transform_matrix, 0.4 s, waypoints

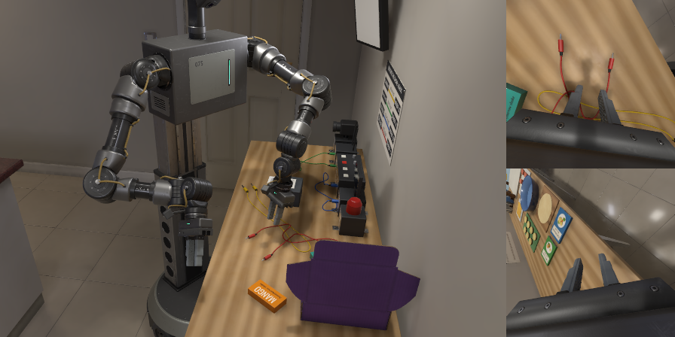R 530 -420 149, 48 -46 -75, -86 -7 -51, 30. L 487 -33 87, -5 -21 -98, -97 24 -1, 30. Base. Camera 1285 -963 962, -61 63 -48, 71 71 2
right matrix: -0.181 -0.860 0.477 0.530 -0.885 -0.069 -0.460 -0.420 0.429 -0.506 -0.749 0.149; gripper: 0.030
left matrix: -0.236 -0.971 -0.046 0.487 -0.948 0.240 -0.210 -0.033 0.215 -0.006 -0.977 0.087; gripper: 0.030
base: 0.000 0.000 0.000

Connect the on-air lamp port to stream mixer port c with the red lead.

right matrix: -0.181 -0.860 0.477 0.530 -0.885 -0.069 -0.460 -0.420 0.429 -0.506 -0.748 0.149
left matrix: -0.325 -0.939 -0.112 0.437 -0.885 0.343 -0.314 -0.088 0.334 -0.003 -0.943 0.094
